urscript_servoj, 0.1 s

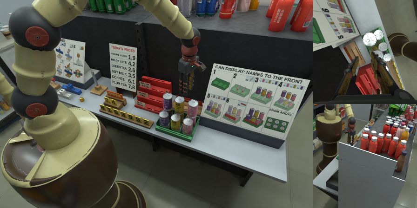R joints 16 27 22 87 1 43 -103, 634 -171 1111, 2 0 -100, -100 7 -2, 41. Torso joints 412. Base. Camera 33 -592 1702, 48 54 -69, 70 -71 -6
servoj([0.2824, 0.4625, 0.3916, 1.5150, 0.0138, 0.7450, -1.7966])
rq_move(175)
set_torso([0.412])
set_base([0.000, 0.000, 0.0000])

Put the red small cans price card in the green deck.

servoj([0.2197, 0.5290, 0.3736, 1.4366, 0.0302, 0.7619, -1.9626])
rq_move(215)
set_base([0.000, 0.000, 0.0002])
